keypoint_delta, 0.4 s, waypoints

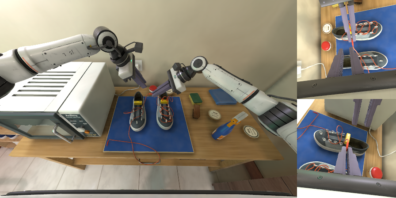R 34 418 405, -70 71 4, -11 -16 98, 5. L -26 348 409, 42 88 22, 8 20 -98, 18. Base. Head 0 49. Camera 609, 0 75 66, 100 0 0

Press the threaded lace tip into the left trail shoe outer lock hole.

R527420507483482508486484498 L493465514564456484566459485 B500500500 E500500
